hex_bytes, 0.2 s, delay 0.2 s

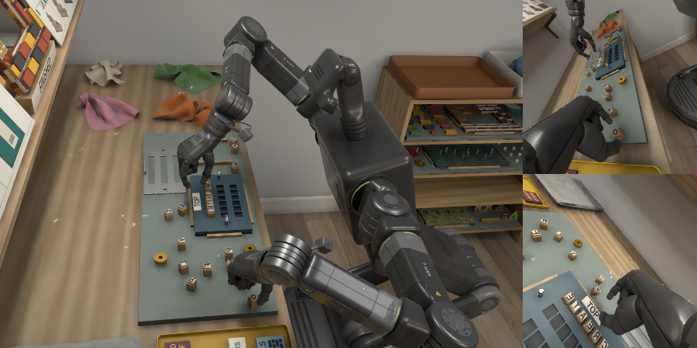R -101 800 1057, 0 100 1, -87 1 -50, 14, tips 15 26 124, 15 67 125, 7 44 69, -10 42 63, -22 40 57. L 52 833 737, 0 100 0, 53 0 -85, 18, tips 15 -23 124, 15 -70 125, 6 -43 74, -10 -40 66, -22 -39 59. Base. Camera 894, 5 58 81, 100 -8 0

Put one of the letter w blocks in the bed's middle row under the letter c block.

81188F8C77EE7FB6CED978008008008008008007F480081280080180C800800800800800800800800800CF4800800800800800800800800800800800800800800800800800800
